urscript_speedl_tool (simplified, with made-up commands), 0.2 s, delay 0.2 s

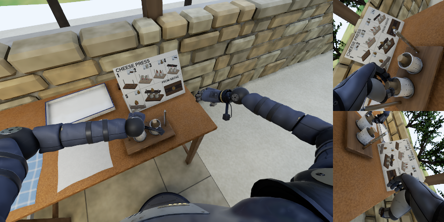R 217 610 505, 5 91 42, -93 -11 34, 62, tips 15 8 124, 21 85 125, 4 85 125, -13 85 122, -27 88 109. L -143 624 352, -27 96 2, -8 -1 -100, 17, tips 15 -31 124, 21 -62 125, 4 -63 125, -12 -56 122, -28 -58 109. Base. Camera 753, 0 81 59, 100 0 0

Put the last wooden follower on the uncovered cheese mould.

right: speedl(in_tool([0.000, 0.000, 0.000, 0.00, 0.00, 0.00]), a=5)
right: rq_move(91)
right: set_thumb([0.000, 0.000, 0.000])
right: set_index([0.000, 0.000, 0.000])
right: set_middle([0.000, 0.000, 0.000])
right: set_ring([0.000, 0.000, 0.000])
right: set_little([0.000, 0.000, 0.000])
left: speedl(in_tool([0.003, -0.001, 0.012, 0.00, 0.00, 0.00]), a=5)
left: rq_move(249)
left: set_thumb([0.000, 0.000, 0.000])
left: set_index([0.000, 0.000, 0.000])
left: set_middle([0.000, 0.000, 0.000])
left: set_ring([0.000, 0.000, 0.000])
left: set_little([0.000, 0.000, 0.000])
set_base([0.000, 0.000, 0.00])
